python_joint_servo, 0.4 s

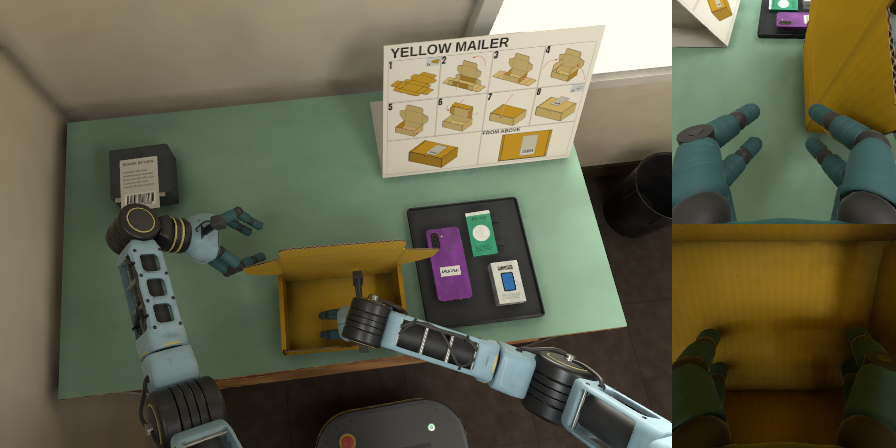R joints 27 -5 -64 76 14 -89 157, 387 79 17, 15 -1 -99, -7 -100 0, 112, tips 18 -66 131, 19 66 131, -19 67 131, -19 -67 131. L joints 42 26 -10 45 75 -99 -11, 544 255 136, -4 -77 -64, -100 4 0, 43, tips 19 30 130, 19 -30 131, -19 -30 131, -19 30 131. Torso joints 795. Base. Camera 237 163 1104, 31 -7 -95, -17 -99 1
right.servo_j([0.478, -0.088, -1.122, 1.320, 0.253, -1.552, 2.745])
right.gripper.move(0.112)
right.move_thumb(0.018, -0.066, 0.131)
right.move_index(0.019, 0.066, 0.131)
right.move_middle(-0.019, 0.067, 0.131)
right.move_ring(-0.019, -0.067, 0.131)
left.servo_j([0.731, 0.455, -0.180, 0.790, 1.314, -1.725, -0.190])
left.gripper.move(0.043)
left.move_thumb(0.019, 0.030, 0.130)
left.move_index(0.019, -0.030, 0.131)
left.move_middle(-0.019, -0.030, 0.131)
left.move_ring(-0.019, 0.030, 0.131)
torso.move(0.795)
base.move(0.000, 0.000, 0.000)

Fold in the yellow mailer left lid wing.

right.servo_j([0.471, -0.084, -1.129, 1.307, 0.244, -1.528, 2.750])
right.move_middle(-0.019, 0.059, 0.134)
right.move_ring(-0.019, -0.063, 0.133)
left.servo_j([0.441, 0.476, -0.011, 1.056, 1.482, -1.740, -0.128])
left.gripper.move(0.044)
left.move_thumb(0.018, 0.031, 0.131)
left.move_middle(-0.019, -0.031, 0.131)
